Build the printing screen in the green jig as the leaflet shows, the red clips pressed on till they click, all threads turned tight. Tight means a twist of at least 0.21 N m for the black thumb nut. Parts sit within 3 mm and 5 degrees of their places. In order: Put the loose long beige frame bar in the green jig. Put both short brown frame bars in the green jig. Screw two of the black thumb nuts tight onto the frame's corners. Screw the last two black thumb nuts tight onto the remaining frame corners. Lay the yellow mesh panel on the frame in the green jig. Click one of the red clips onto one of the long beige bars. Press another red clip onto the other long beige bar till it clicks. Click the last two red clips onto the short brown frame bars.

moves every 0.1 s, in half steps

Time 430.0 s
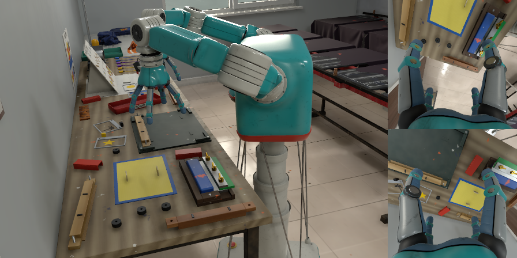C525 R463601578500600500483500402126t500427623i572500623m500572623r428500623e496560641 L470596484500600500519500598126t500573623i573500623m500427623r427500623e524559438

R502498500 L502498500
E491497
E469491
E437481
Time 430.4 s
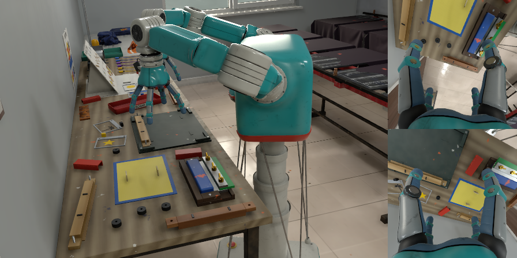C525 R463601578500600500483500402126t500427623i572500623m500572623r428500623e496560641 L470596484500600500519500598126t500573623i573500623m500427623r427500623e524559438

E403472
E376463
E359458
E355457
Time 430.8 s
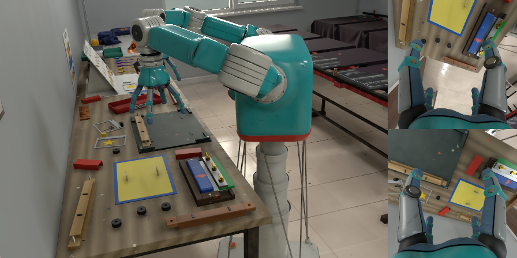C525 R463601578500600500483500402126t500427623i572500623m500572623r428500623e496560641 L470596484500600500519500598126t500573623i573500623m500427623r427500623e524559438

E366461
E387467
R502496499 E420476
hold
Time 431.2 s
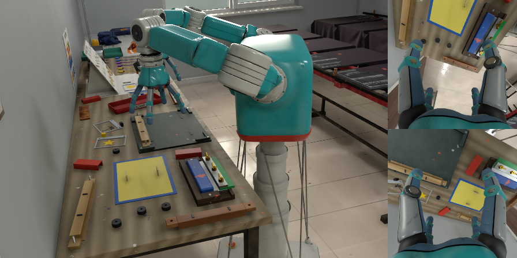C525 R463601578500600500483500402126t500427623i572500623m500572623r428500623e496560641 L470596484500600500519500598126t500573623i573500623m500427623r427500623e524559438

hold
hold
hold
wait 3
E504501
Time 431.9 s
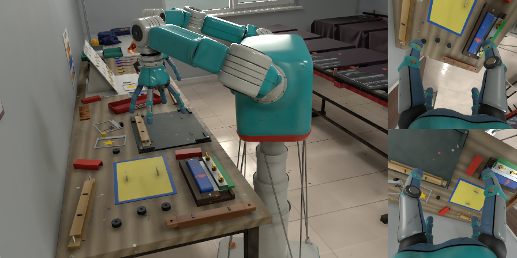C525 R463601578500600500483500402126t500427623i572500623m500572623r428500623e496559641 L470596484500600500519500598126t500573623i573500623m500427623r427500623e524559438

E523505
E553511
E588518
E617523
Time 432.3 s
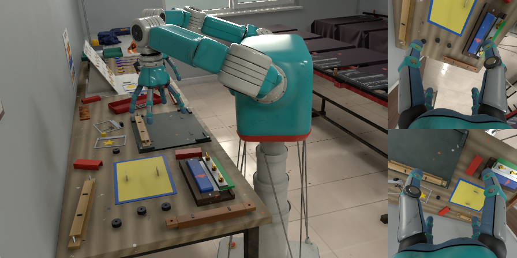C525 R463601578500600500483500402126t500427623i572500623m500572623r428500623e496559641 L470596484500600500519500598126t500573623i573500623m500427623r427500623e524559438

E635527
E640528
E632527
E611522
